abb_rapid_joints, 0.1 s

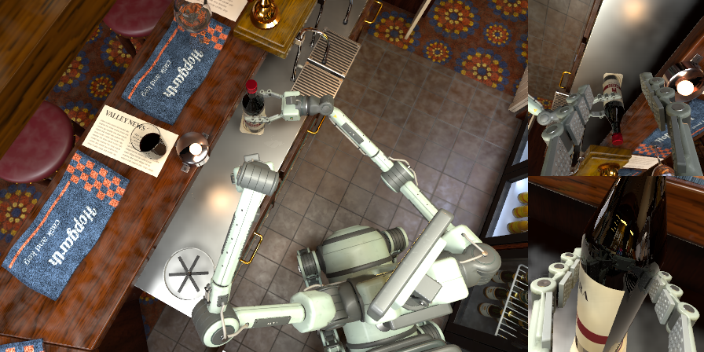R joints 63 -9 -34 57 -104 48 -43, 731 262 151, 32 93 -20, 94 -33 0, 71. L joints -16 127 60 90 -58 109 -152, 448 325 395, 29 1 -96, 8 100 3, 60. Torso joints 272. Camera 224 349 1273, 23 -6 -97, -27 -96 -1
T_ROB_R: MoveAbsJ [62.6,-9.2,-33.9,56.8,-104.3,48.5,-43.3], vmax, fine, tool0;
T_ROB_R: g_MoveTo 71.0;
T_ROB_L: MoveAbsJ [-15.6,127.0,60.4,89.8,-57.9,109.2,-151.8], vmax, fine, tool0;
T_ROB_L: g_MoveTo 60.1;
Set_torso [272.2];

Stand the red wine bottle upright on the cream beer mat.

T_ROB_R: MoveAbsJ [62.2,-9.3,-33.7,56.6,-103.9,48.0,-44.1], vmax, fine, tool0;
T_ROB_R: g_MoveTo 61.6;
T_ROB_L: MoveAbsJ [-15.5,126.9,60.5,90.0,-57.8,109.2,-151.7], vmax, fine, tool0;
